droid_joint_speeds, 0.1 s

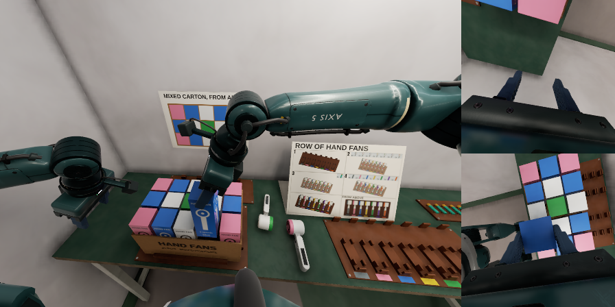R joints 109 16 -94 110 -74 61 2, 347 90 294, 0 41 -91, 100 1 1, 55. L joints 125 79 -128 134 76 -101 -36, 321 386 216, 4 41 -91, -100 -1 -4, 60. Torso joints 419. Base. Head 5 36. Camera 117 8 577, 81 7 -59, 9 -100 0

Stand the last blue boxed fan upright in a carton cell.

[-0.07, 0.01, -0.08, 0.05, -0.11, -0.08, 0.02, 0.53, 0.00, 0.00, 0.00, 0.00, 0.00, 0.00, 0.00, 0.45, 0.000, 0.000, 0.000, 0.00, 0.00, 0.00]
